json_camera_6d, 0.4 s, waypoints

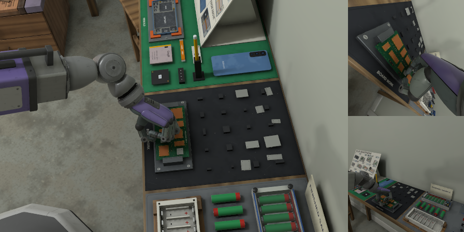R -38 68 1052, -1 90 44, 100 0 1, 0, tips 18 34 104, 19 60 102, 6 35 86, -8 31 77, -18 32 69. Base. Camera 908, -10 -58 -81
{"arm": {"position": [-0.038, 0.068, 1.052], "rotation": [-0.011, -0.439, 0.898, 1.000, 0.004, 0.014], "gripper": 0.000, "thumb": [0.018, 0.034, 0.104], "index": [0.019, 0.060, 0.102], "middle": [0.006, 0.035, 0.086], "ring": [-0.008, 0.031, 0.077], "little": [-0.018, 0.032, 0.069]}, "base": [0.000, 0.000, 0.000]}

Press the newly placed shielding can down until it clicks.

{"arm": {"position": [-0.038, 0.075, 1.061], "rotation": [-0.010, -0.434, 0.901, 1.000, 0.008, 0.015], "gripper": 0.000, "thumb": [0.018, 0.034, 0.104], "index": [0.018, 0.063, 0.106], "middle": [0.006, 0.036, 0.086], "ring": [-0.008, 0.031, 0.077], "little": [-0.018, 0.032, 0.070]}, "base": [0.000, 0.000, 0.001]}
